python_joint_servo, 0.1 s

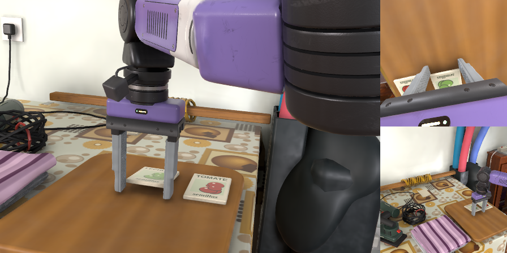R joints -67 76 94 121 -77 -92 36, 721 67 38, 0 -3 -100, 100 1 0, 69. Torso joints 342. Camera 550 602 289, 18 -95 -26, -98 -20 6
arm.servo_j([-1.169, 1.323, 1.641, 2.106, -1.336, -1.610, 0.627])
arm.gripper.move(0.069)
torso.move(0.342)

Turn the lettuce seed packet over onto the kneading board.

arm.servo_j([-1.150, 1.329, 1.653, 2.105, -1.321, -1.622, 0.607])
arm.gripper.move(0.080)
